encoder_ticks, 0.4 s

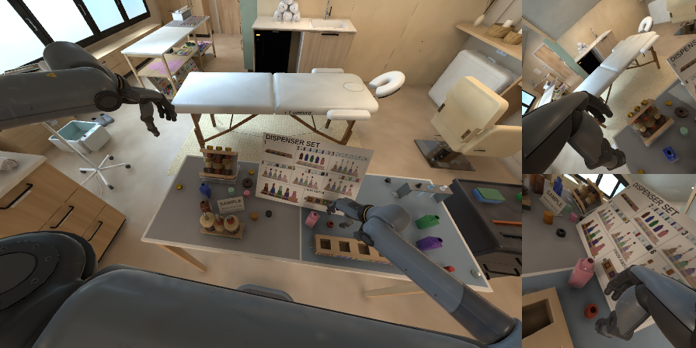R joints -6 58 -32 119 38 -41 9, 451 -234 927, 0 0 -100, 83 56 0, 44, tips 16 16 124, 26 77 125, 6 77 125, -15 77 121. L joints 67 116 -71 128 87 -44 32, 519 391 1243, -1 0 -100, -100 8 1, 63, tips 17 -7 124, 27 -86 125, 6 -87 125, -16 -86 121. Torso joints 833. Base. Camera 124 13 1580, 60 10 -79, 17 -99 0
1984,2707,1683,3401,2475,1577,2151,44,16,16,124,26,77,125,6,77,125,-15,77,121,2814,3371,1236,3501,3038,1550,2414,63,17,-7,124,27,-86,125,6,-87,125,-16,-86,121,833,0,0,2048

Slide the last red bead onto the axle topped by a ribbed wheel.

1981,2696,1676,3394,2462,1581,2151,44,16,16,124,26,76,125,6,76,125,-15,77,121,2814,3371,1236,3501,3039,1550,2414,63,17,-7,124,27,-86,125,6,-87,125,-16,-86,121,833,0,0,2048
